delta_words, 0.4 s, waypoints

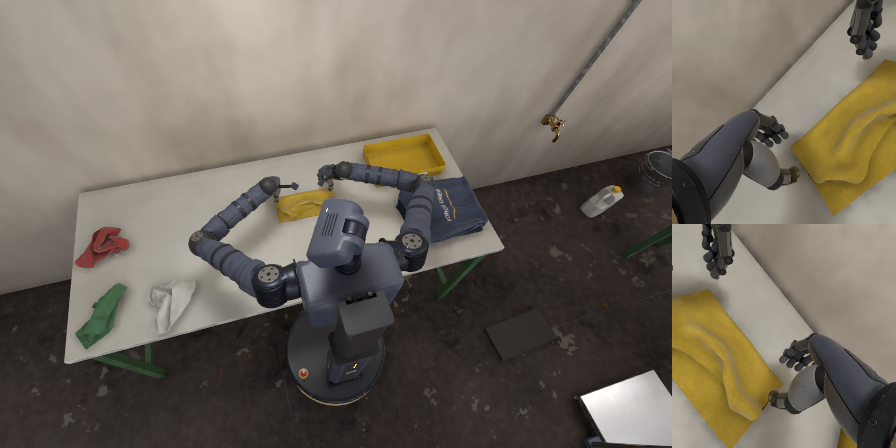R 13 1284 946, 1 100 -1, -59 2 81, 46, tips 15 16 124, 21 77 126, 4 77 126, -12 78 122, -27 80 109. L -201 1281 881, 0 100 -2, 8 -2 -100, 47, tips 15 -16 124, 21 -77 125, 4 -78 125, -13 -78 122, -28 -80 110. Base. Camera 2170, 4 87 50, 100 -5 0

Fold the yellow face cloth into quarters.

R left 12 down 64 away 11 cw 8 close 1t500500500i500500500m500500500r500500500l500500500 L right 22 down 69 away 27 tipaway 0 close 1t500501500i500499500r500500500l500500500 B500500500
